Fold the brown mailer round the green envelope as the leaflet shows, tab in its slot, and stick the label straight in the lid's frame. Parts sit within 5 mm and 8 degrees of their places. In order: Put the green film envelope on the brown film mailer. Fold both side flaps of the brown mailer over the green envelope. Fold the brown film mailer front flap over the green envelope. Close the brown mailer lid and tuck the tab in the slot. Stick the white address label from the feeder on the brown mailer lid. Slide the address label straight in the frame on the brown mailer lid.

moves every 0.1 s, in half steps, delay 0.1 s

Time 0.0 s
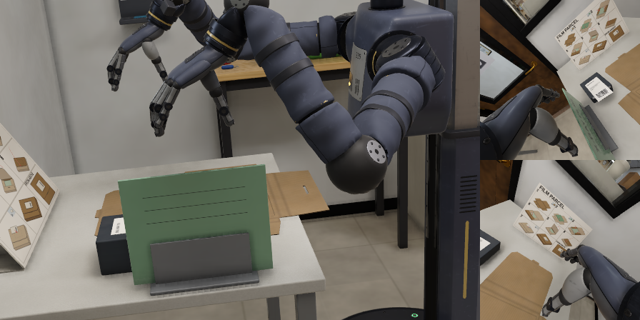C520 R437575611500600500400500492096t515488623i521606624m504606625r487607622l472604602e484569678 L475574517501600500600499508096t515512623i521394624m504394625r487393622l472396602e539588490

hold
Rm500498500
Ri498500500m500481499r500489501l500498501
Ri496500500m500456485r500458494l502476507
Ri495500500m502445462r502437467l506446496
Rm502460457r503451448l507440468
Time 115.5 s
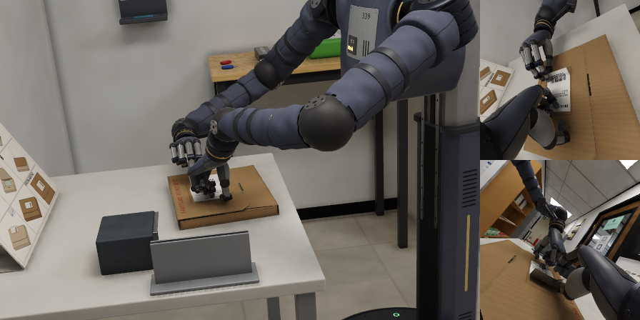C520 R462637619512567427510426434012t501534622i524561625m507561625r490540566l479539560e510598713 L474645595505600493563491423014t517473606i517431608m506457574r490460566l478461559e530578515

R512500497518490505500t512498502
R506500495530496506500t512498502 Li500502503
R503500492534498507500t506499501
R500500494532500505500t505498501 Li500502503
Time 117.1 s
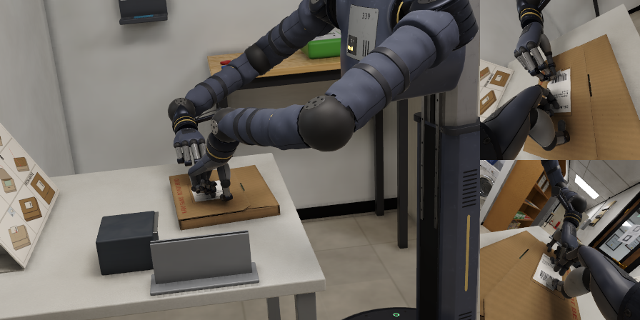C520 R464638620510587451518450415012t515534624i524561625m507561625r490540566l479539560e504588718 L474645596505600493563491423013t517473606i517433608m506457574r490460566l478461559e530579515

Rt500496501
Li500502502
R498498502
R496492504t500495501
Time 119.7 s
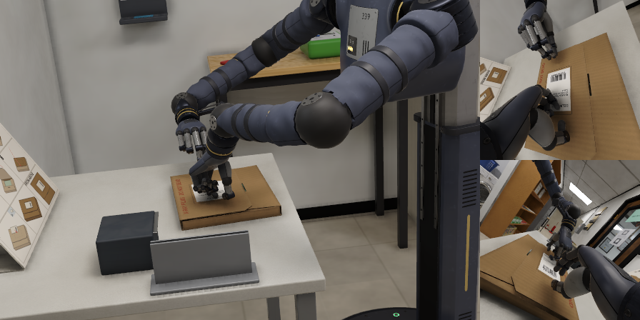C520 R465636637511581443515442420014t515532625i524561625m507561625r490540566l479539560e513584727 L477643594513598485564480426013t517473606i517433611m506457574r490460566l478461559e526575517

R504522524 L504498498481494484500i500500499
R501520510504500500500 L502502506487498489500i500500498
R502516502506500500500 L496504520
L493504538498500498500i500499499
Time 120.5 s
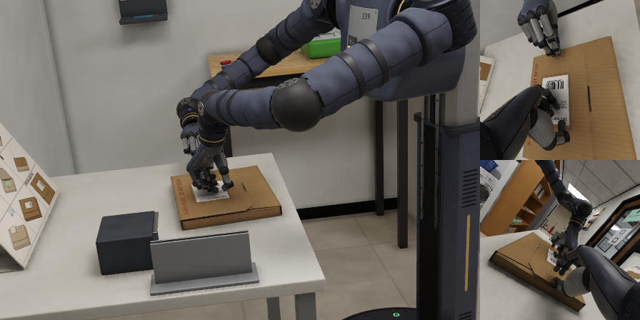C520 R466639642510582443515442420009t515537623i524561625m507561625r490540566l479539560e513584728 L475643604524594474563465431012t517473606i518435607m506457574r490460566l478461559e518574533

Rt500490503 L490504551i499497501
Rt500489503 L490504553i499496501
L492506544
Rt500488502 L496504522i499496501
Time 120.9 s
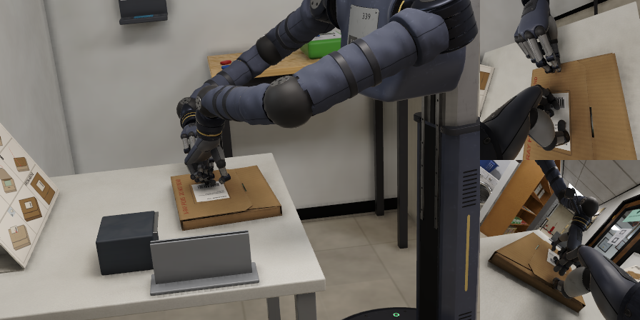C520 R466639642510582443515442420010t515536623i524561625m507561625r490540566l479539560e513584728 L474643615524594474563465431013t517473606i517434607m506457574r490460566l478461559e515575543

Rt500487502
Rt500486503
Rt501486503 Li499497501
Rt501486503 L488506497
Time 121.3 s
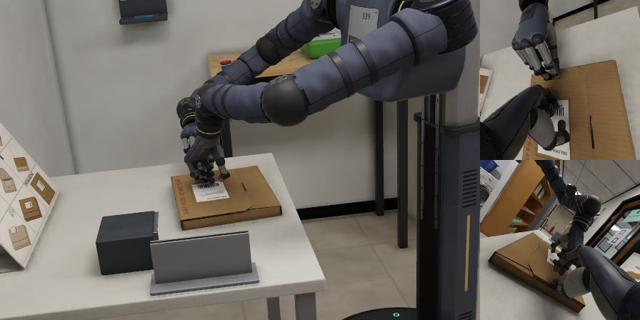C520 R466639642510582443515442420011t515535623i524561625m507561625r490540566l479539560e513584728 L473643616524594474563465431014t517473606i517432607m506457574r490460566l478461559e515575544

Rt501485503 L471508490
L466508475i499498501
Rt501484503 L481508458i499498502
L498510446
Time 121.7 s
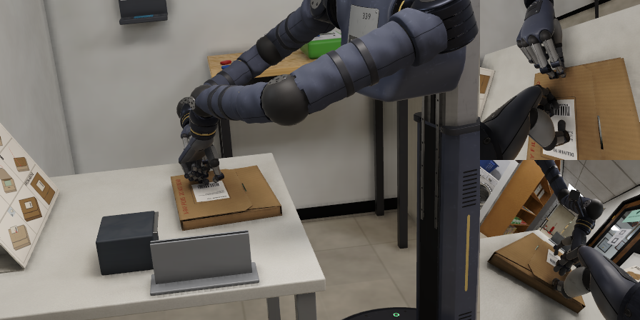C520 R466639642510581443515442420011t515535624i524561625m507561625r490540566l479539560e513584728 L469643614523594474563465431014t517473606i517432607m506457574r490460566l478461559e516575542

Rt501483503 L507510440
L509512437i500501501
Rt501482503 L511512439
L511510443i500501500
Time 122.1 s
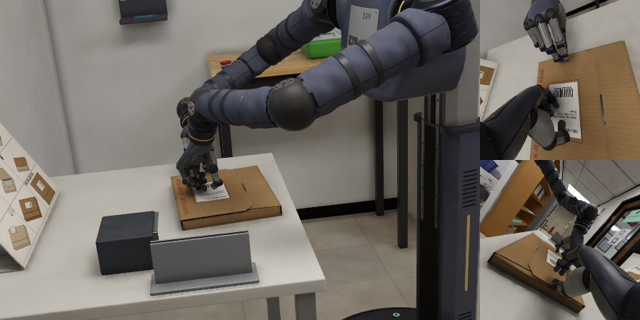C520 R466639642510581443515442420012t515535624i524561625m507561625r490540566l479539560e513584728 L470643602523594475563466430014t517473606i517431609m506457574r490460566l478461559e519575531

Rt501482502 L511510441i500501500
Rt501481502 L516510449i500502500
L527510466
Rt501481503 L539510485
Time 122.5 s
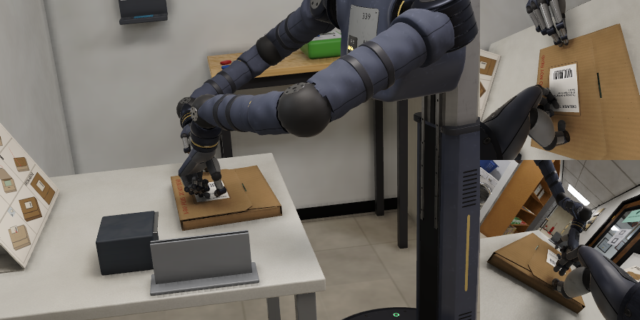C520 R466639642510581443515442420012t515534624i524561625m507561625r490540566l479539560e513584728 L473643593523594475563466431014t517473606i517432608m506457574r490460566l478461559e522575524

Rt501481503 L550510498
Rt501480503 L549510510i500501500e507500491
L534508523i500501500
L517508536
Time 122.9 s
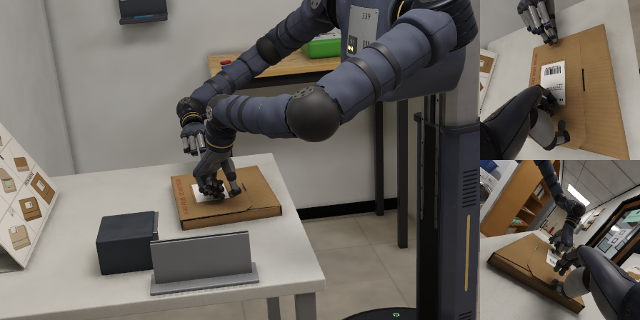C520 R466639641510581443515442420013t515533624i524561625m507561625r490540566l479539560e513584728 L481643592523594475564466431013t517473606i517434608m506457574r490460566l478461559e525575519

L504508548
Rt500480503 L494508554498500498500
L489506555i499496501
L489506557i499495502
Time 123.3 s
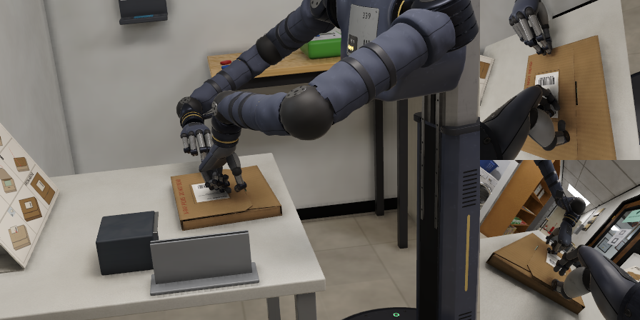C520 R466639641510581443515442420013t515533624i524561625m507561625r490540566l479539560e513584728 L483643602523594474564465431011t517473606i518437607m506457574r490460566l478461559e521576529

L489506557i499494502
L488506551
L482508545i499493502
L474508528
